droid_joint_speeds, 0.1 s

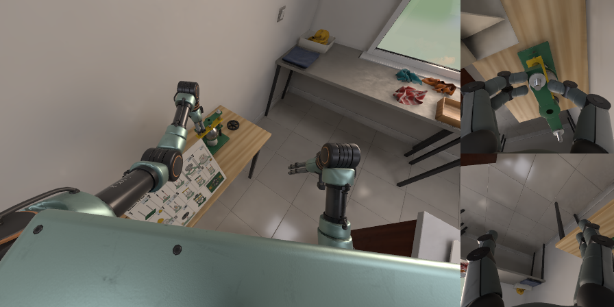R joints 0 7 127 1 -110 -89, 436 -284 263, 27 -11 -96, 1 99 -11, 126, tips 0 -75 146, 12 74 147, -12 74 147. L joints 43 0 57 -2 -98 -145, 643 240 226, 5 2 -100, 82 58 5, 28, tips 0 24 130, 12 -22 131, -12 -21 131. Torso joints 895. Base. Camera 123 8 842, 53 6 -85, 12 -99 0

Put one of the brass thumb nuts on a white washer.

[0.00, 0.00, 0.00, 0.00, 0.00, 0.00, 0.00, 0.000, 0.000, 0.000, 0.000, 0.000, 0.000, 0.000, 0.000, 0.000, 0.00, 0.00, 0.00, 0.00, 0.00, 0.00, 0.76, 0.000, 0.000, 0.000, 0.000, 0.000, 0.000, 0.000, 0.000, 0.000, 0.000, 0.000, 0.000, 0.00]
